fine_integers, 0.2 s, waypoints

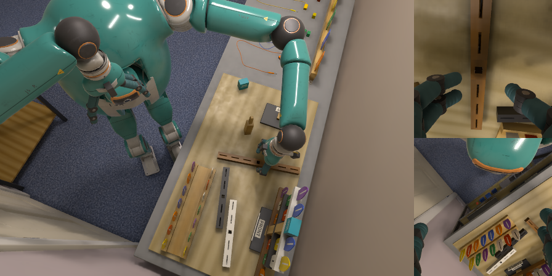R 263 -16 381, 0 0 -100, -19 98 0, 126, tips 0 -75 146, 12 74 147, -12 74 147. L 484 336 81, -10 -14 -98, 81 -59 0, 50, tips 0 34 146, 12 -33 147, -12 -33 147. Base. Camera 664 57 985, -34 15 -93, 41 91 -1
26283,-1555,38059,3017,-31255,-1,12610,0,-7491,14558,1152,7364,14674,-1152,7364,14673,48406,33641,8089,27165,13866,-2379,5014,0,3425,14570,1152,-3299,14695,-1151,-3299,14695,0,0,0

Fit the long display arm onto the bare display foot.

26293,-1554,38045,3018,-31251,-2,12610,0,-7487,14560,1152,7360,14675,-1151,7360,14675,48173,33855,6489,27167,13864,-2374,4033,0,2928,14571,1152,-2796,14695,-1151,-2796,14695,-6,-7,-1
